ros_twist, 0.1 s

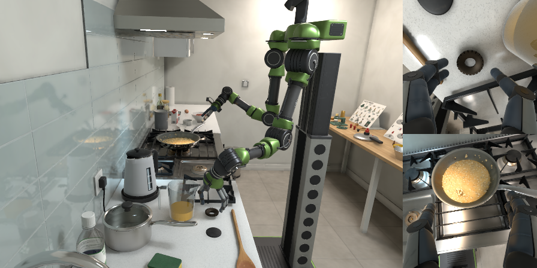R 514 -305 235, 66 -6 -75, -9 -100 0, 126, tips 0 -75 146, 12 74 147, -12 74 147. L 493 501 46, -1 0 -100, 86 -51 0, 78, tips 0 48 146, 12 -47 147, -12 -47 147. Base. Camera 579 1575 685, -3 -96 -29, -100 2 3

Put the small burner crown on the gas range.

right_twist: {linear: {x: 0.000, y: 0.000, z: 0.000}, angular: {x: 0.00, y: 0.00, z: 0.00}}
right_gripper: {position: 0.126}
right_thumb: {thumb_x: 0.000, thumb_y: 0.000, thumb_z: 0.000}
right_index: {index_x: 0.000, index_y: 0.000, index_z: 0.000}
right_middle: {middle_x: 0.000, middle_y: 0.000, middle_z: 0.000}
left_twist: {linear: {x: 0.000, y: -0.004, z: -0.054}, angular: {x: 0.00, y: 0.00, z: 0.00}}
left_gripper: {position: 0.078}
left_thumb: {thumb_x: 0.000, thumb_y: 0.000, thumb_z: 0.000}
left_index: {index_x: 0.000, index_y: 0.000, index_z: 0.000}
left_middle: {middle_x: 0.000, middle_y: 0.000, middle_z: 0.000}
cmd_vel: {linear: {x: 0.000, y: 0.000}, angular: {z: 0.00}}
